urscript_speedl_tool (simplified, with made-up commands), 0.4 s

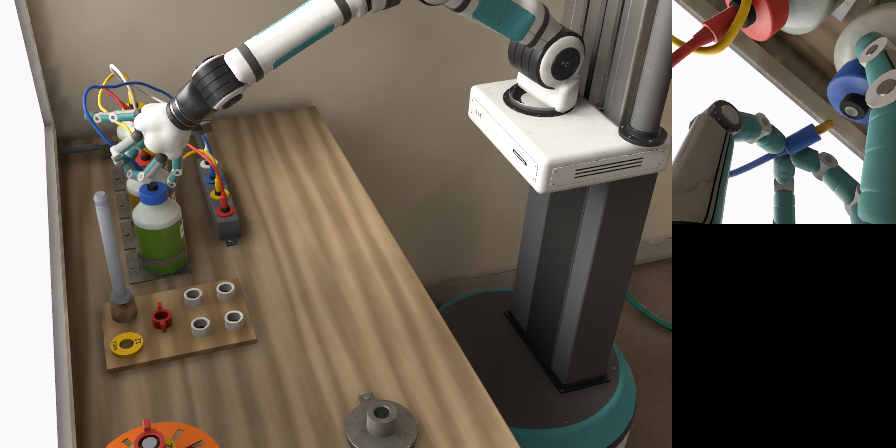R -375 776 1253, -73 67 10, -14 0 -99, 6, tips 0 -12 131, 89 -29 145, 7 10 132, -5 7 131, -96 -31 143. Base. Camera 998, 0 59 81, 100 0 0

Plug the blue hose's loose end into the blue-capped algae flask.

speedl(in_tool([0.011, 0.000, 0.003, 0.00, 0.00, 0.00]), a=5)
rq_move(255)
set_thumb([0.000, 0.000, 0.000])
set_index([0.000, 0.000, 0.000])
set_middle([0.000, 0.000, 0.000])
set_ring([0.000, 0.000, 0.000])
set_little([0.000, 0.000, 0.000])
set_base([0.000, 0.000, 0.000])
